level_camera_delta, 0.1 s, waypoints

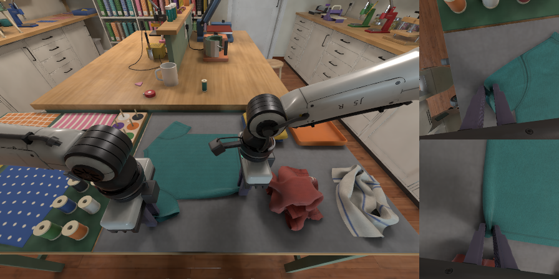R 96 424 217, 0 100 0, -1 0 100, 17. L -146 424 137, 0 100 0, -1 0 100, 17. Base. Head 0 46. Camera 1258, 0 72 70, 100 0 0

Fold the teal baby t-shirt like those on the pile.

R500503503500500500496 L500503504499499500495 B500500500 E500505
